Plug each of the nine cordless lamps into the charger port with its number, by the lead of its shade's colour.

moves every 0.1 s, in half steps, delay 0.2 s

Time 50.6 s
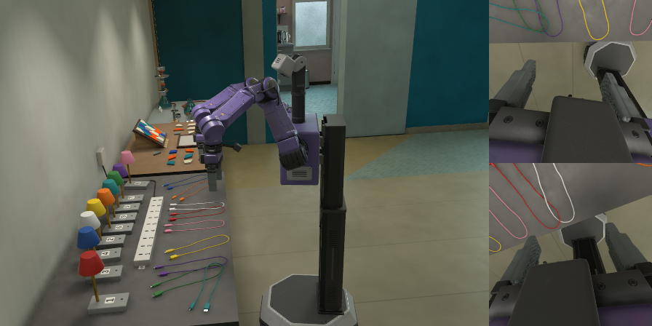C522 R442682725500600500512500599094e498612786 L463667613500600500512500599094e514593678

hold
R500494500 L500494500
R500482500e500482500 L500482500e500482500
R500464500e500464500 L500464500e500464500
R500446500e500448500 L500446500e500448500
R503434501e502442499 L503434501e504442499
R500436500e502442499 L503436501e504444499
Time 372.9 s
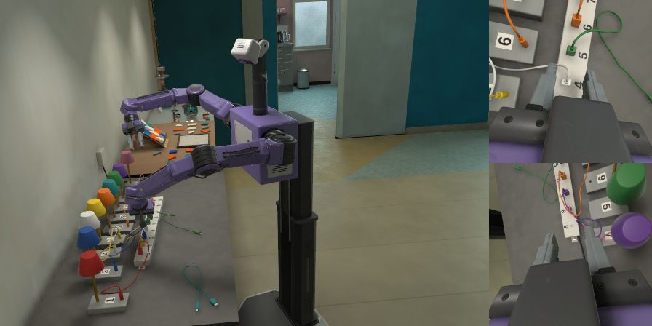C522 R361669736521580443403522495040e431617783 L383715649493576565599501510040e458635595

R554522443523532469500 L551414396492486501500
R557524438523532469500 L559424390492482501500
R559524433523532469500 L566438384493482498500
R562526430521532469500 L568448379497482497500
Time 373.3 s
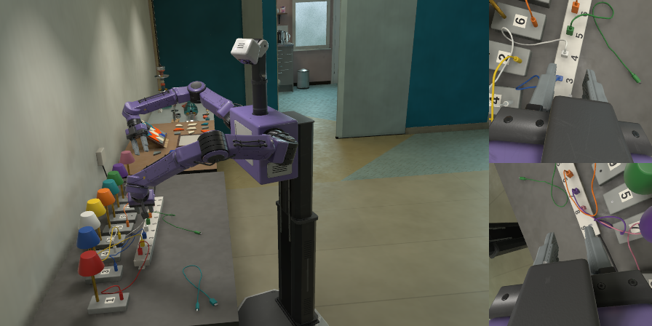C522 R370673726526583450410540519040e432613783 L390698630487579560598503518040e470615580

R566526426521532469500e495476480 L567460377499484496500
R569526423522530471500e493472475 L566466373499486496500
R572524420524530471500e489470468 L564468374498488494500
R577522416523530469500 L564468372501488496500
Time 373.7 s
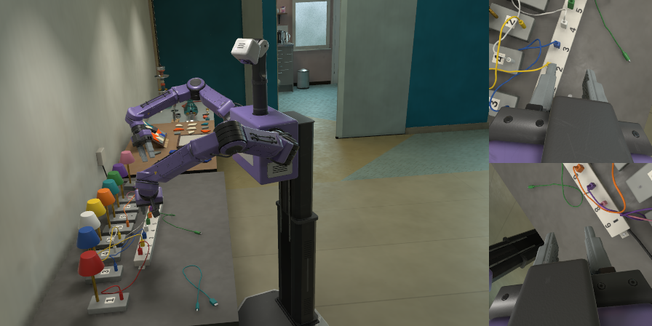C522 R379677715531584455422550537040e432609781 L400691613482580557596502527040e481608571

R578522414521532469500 L565470370501488496500
R579520411521532469500 L565472370501488497500
R579518411521532469500 L563472370501490497500
R580516413521532469500 L563470370501490497500
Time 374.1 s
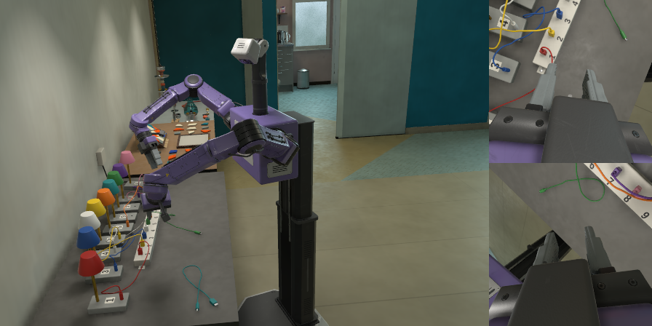C522 R391681701538583460439555557040e430604774 L410685592480580556594501534040e495605562

R578518414521532469500 L560468369501490497500
R576518414521532469500 L560466369501490497500
R574520415521532469500 L559466370503488497500
R573520418521532469500 L559464370505488496500
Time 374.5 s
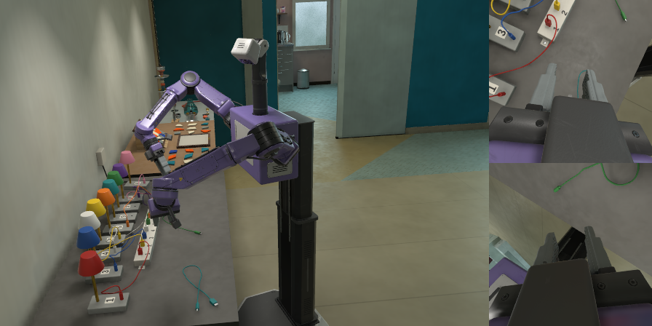C522 R404684687545581463461556573040e427598764 L420680571477580556592500539040e508606557

R568522421521532469500 L556464368506488498500
R566524426521532469500 L556462368506488498500
R559528431521532469500e480512441 L554462373506490498500
R554530437521532469500 L551464385506490498500
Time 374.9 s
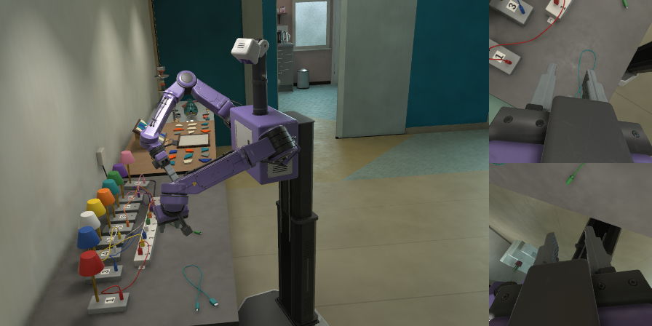C522 R416688673553577464485550585040e424595752 L429674550474578556589498545040e516608554

R548534443521532469500 L542472407
R544536449521532469500 L530480434
R539540455521532469500 L517488462502498499500
R535544460521532469500
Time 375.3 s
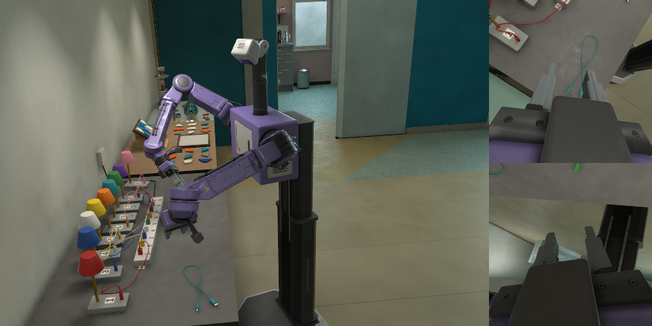C522 R425693663559572463509539592040e420598742 L437669532471577557587496550040e518612553

R531548466521530469500
R526554470521530469500
R525566474523530469500
R520580478523528469500
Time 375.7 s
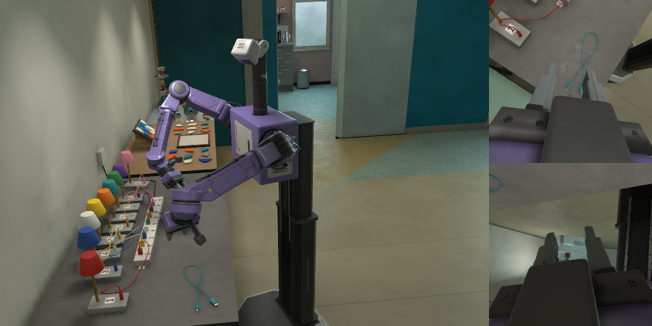C522 R431700656565566461531524592040e417603733 L439668528471576558586495550040e516613552

R517598481520524472500
R512606487516520478500
R508594493510514486500
R503570497
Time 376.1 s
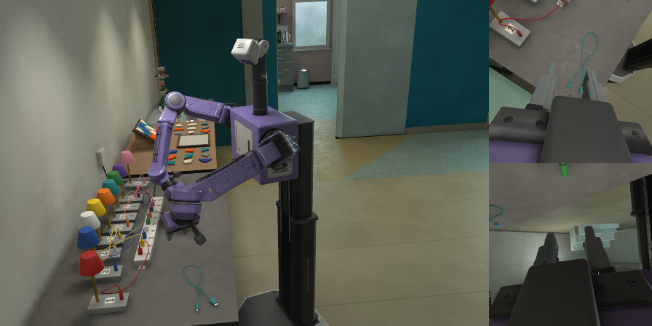C522 R434714652570559459547505588040e412614726 L439668528471577557586495550040e516613552

R500540500
hold
hold
hold
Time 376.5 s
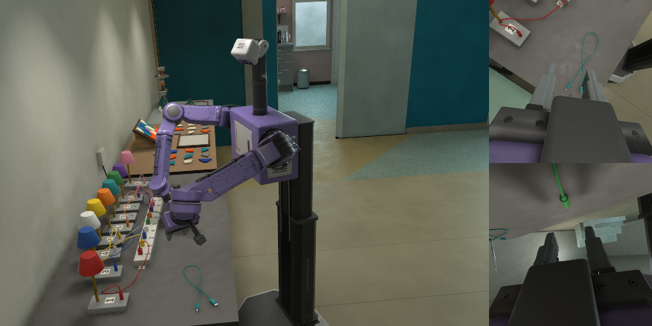C522 R435725652570557457552500586040e410625723 L439668528471577557586495550040e516613552

hold
R506518498500500500486
R509538495
R511552494502498499500
R507552495
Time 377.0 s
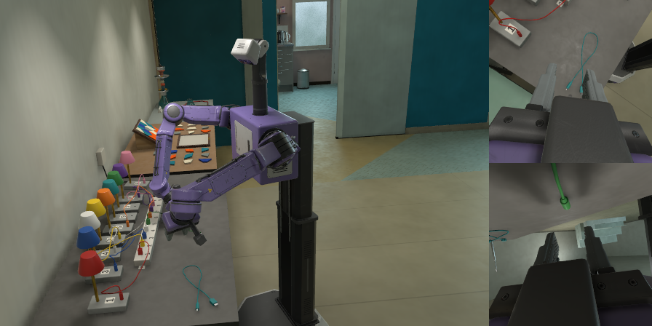C522 R435726652570557457552500586026e410628722 L439668528471577557586495550040e516613552

R503542497
R504532499
R502520499
hold
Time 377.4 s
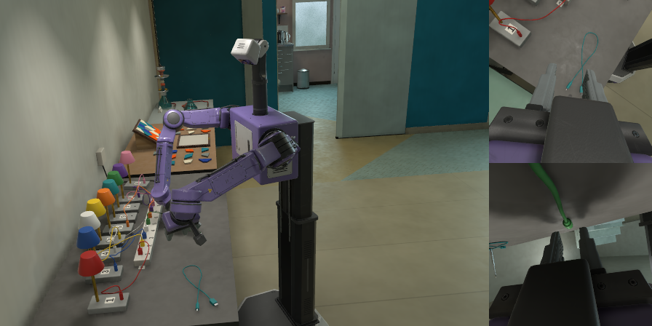C522 R436734651571557458551499586026e410633719 L439668528471577557586495550040e516613552

hold
hold
R500500500500500500474
hold
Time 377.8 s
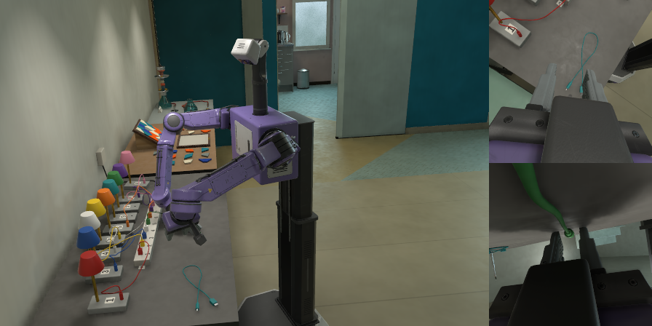C522 R437736651571557458551500586026e410635719 L439668528471577557586495550040e516613552

hold
hold
R501496502
R501484502
R499468503499500503500
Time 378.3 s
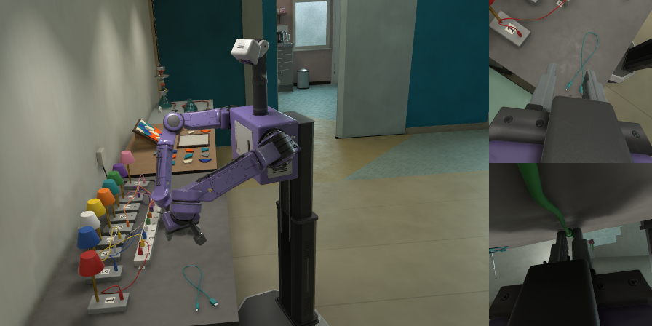C522 R437737651571557458551500586010e410635719 L439668528471577557586495550040e516613552

R498446501498498505500
R500428500498498505500
R500424500496496508500
R501432502496494508500
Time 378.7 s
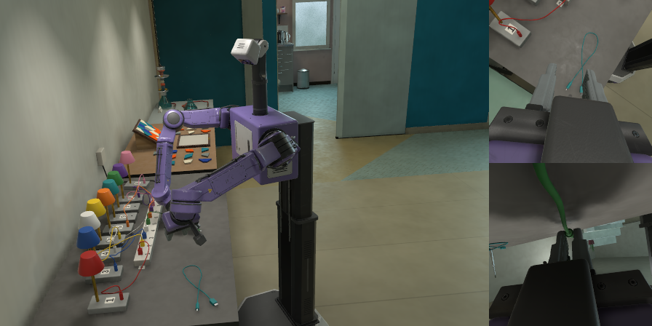C522 R436731651570558458551501586010e410628720 L439668528471577558586495550040e516613552

R501454502
hold
hold
hold
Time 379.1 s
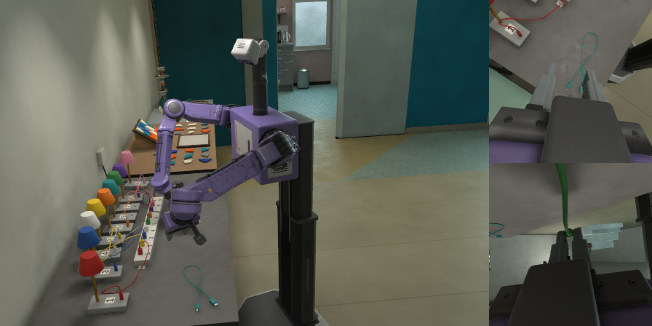C522 R436721651568560459549505587010e411621722 L439668528471577558586495550040e516613552

hold
hold
R498474501496496508500
R494446502493490515500
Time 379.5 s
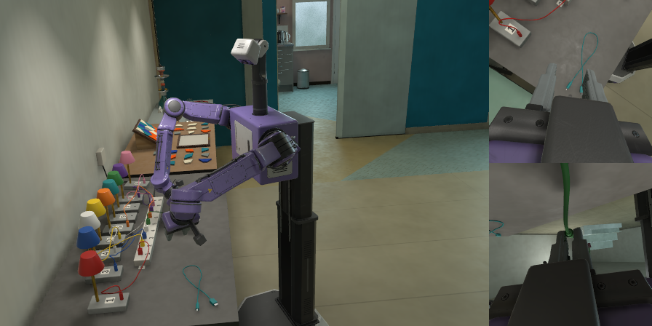C522 R436720651569560459548505587010e411620722 L439668528471577557586495550040e516613552

R489420506490484525500
R485412512488478532500
R479414518485476537500
R471424525485474537500
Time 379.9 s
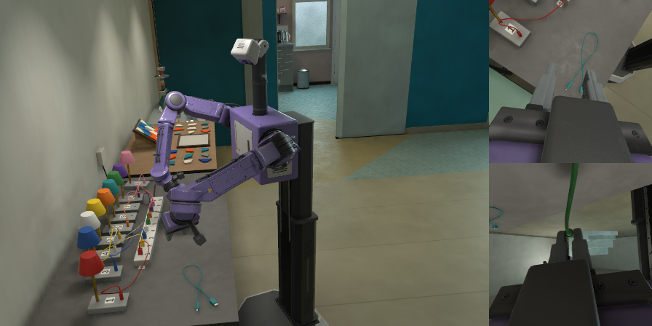C522 R435710652564566461541514590010e414609725 L439668528471577558586495550040e516613552

R461436533486472539500
R449446541488472538500
R437456549488472538500
R425464560490472537500
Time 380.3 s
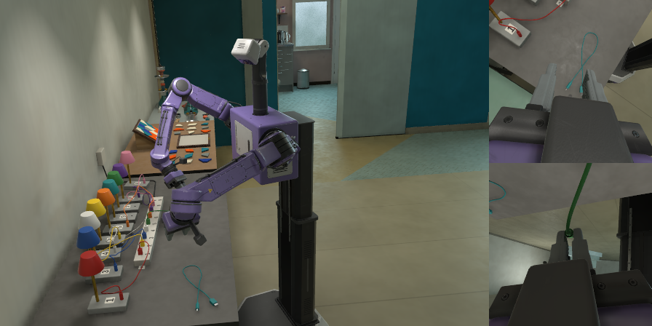C522 R430699656555575463525528593010e419599730 L439668528471576558586495550040e516613552

R416470569490472539500
R406476577490472539500
R398482584490472539500
R393486588490472539500
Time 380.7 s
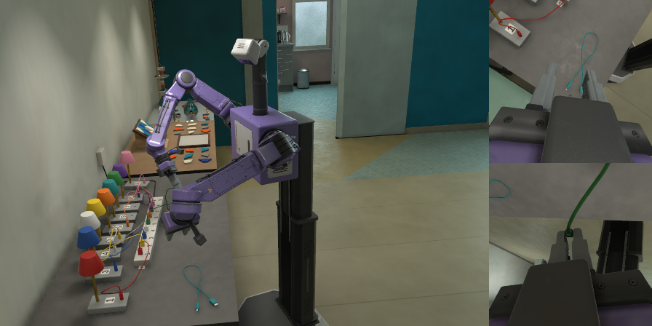C522 R418693665543583466503537593010e424592737 L439668528471576558586495550040e516613552

R390490593490472539500
R389494594490470539500
R389496594490470539500
R390500591490472539500e502526567
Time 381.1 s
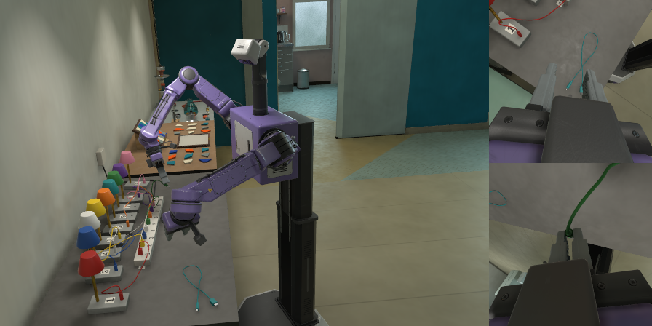C522 R401691680530589466479541589010e427590747 L439668528471576558586495550040e516613552

R393504588490472539500e501530565
R397508582490472539500e499536564
R404512576490472539500
R410516569490474539500
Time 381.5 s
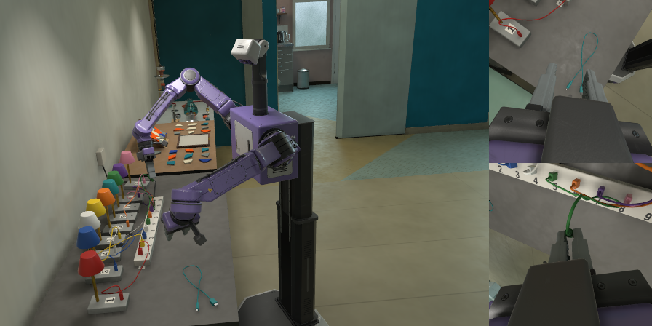C522 R381691696513592464453538580010e428595761 L439668528471577558586495550040e516613552

R419522560491474541500
R427526553491472541500
R439534542490472539500
R447538535490472539500
